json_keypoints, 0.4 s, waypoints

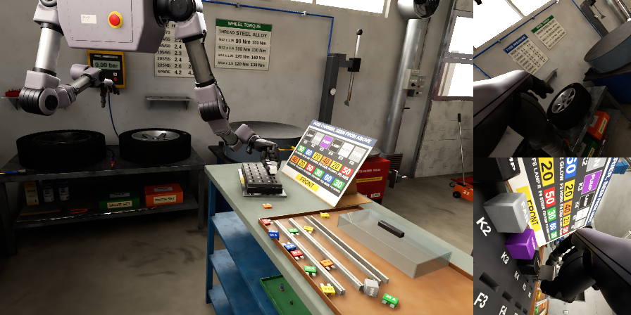R 234 -551 96, -78 -22 -59, 13 -97 19, 12, tips 15 28 124, 22 65 125, 5 45 62, -12 43 56, -28 41 50. L 408 288 310, 47 8 -88, -88 10 -46, 96, tips 15 12 123, 26 -105 124, 5 -106 125, -16 -106 122, -40 -102 103. Base. Camera -1002 -577 508, 95 14 -29, 16 -99 5
{"right": {"points": [327.6, -524.5, 166.7, 232.1, -535.5, 93.1, 236.4, -566.8, 99.2], "thumb": [15.3, 27.6, 123.9], "index": [22.1, 64.8, 125.1], "middle": [5.0, 44.7, 62.1], "ring": [-11.8, 43.1, 56.0], "little": [-27.8, 40.6, 50.3]}, "left": {"points": [351.4, 278.3, 415.3, 357.1, 293.7, 283.0, 459.1, 282.0, 336.9], "thumb": [15.0, 12.0, 123.1], "index": [25.9, -105.4, 124.4], "middle": [5.0, -106.2, 125.3], "ring": [-16.1, -106.3, 121.7], "little": [-39.7, -102.0, 103.2]}, "base": [0.0, 0.0, 0.000]}

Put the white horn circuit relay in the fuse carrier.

{"right": {"points": [327.0, -526.3, 166.6, 232.4, -543.3, 94.0, 235.1, -562.8, 97.8], "thumb": [17.6, 39.2, 120.7], "index": [21.1, 53.7, 122.0], "middle": [5.0, 44.7, 62.0], "little": [-27.5, 40.2, 50.7]}, "left": {"points": [351.2, 278.4, 415.2, 356.8, 293.8, 282.9, 458.9, 282.1, 336.8]}}
